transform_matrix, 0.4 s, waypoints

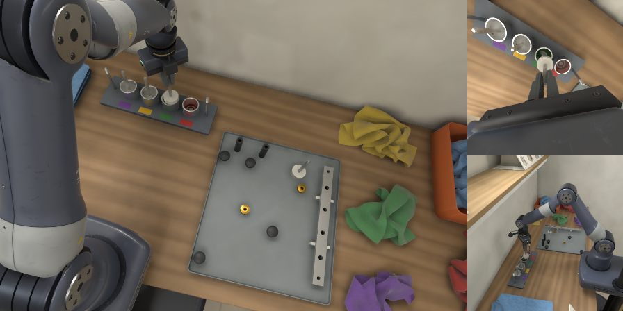R 571 16 159, -1 0 -100, 73 -68 0, 9. Base. Camera 140 -228 812, 39 1 -92, 28 -95 11
matrix: 0.682 0.731 -0.006 0.571 0.731 -0.682 -0.003 0.016 -0.007 -0.002 -1.000 0.159; gripper: 0.009
base: 0.000 0.000 0.000

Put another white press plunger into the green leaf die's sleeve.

matrix: 0.682 0.731 0.001 0.582 0.731 -0.682 0.002 0.027 0.002 -0.001 -1.000 0.159; gripper: 0.000
